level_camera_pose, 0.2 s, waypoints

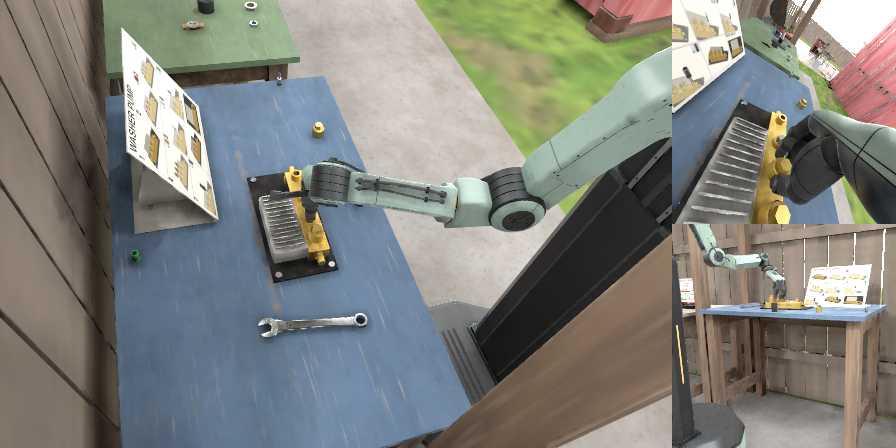R 37 885 699, -2 100 0, -1 0 100, 25, tips 20 34 148, 31 78 150, 7 77 149, -13 51 68. Base. Camera 1817, 9 80 60, 99 -11 0
R509721425498600500499500600025t500500500i500500500m500500500r500500500 B500500500

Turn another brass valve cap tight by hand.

R509721425500600500534500594010t503512497i500494498m501495498
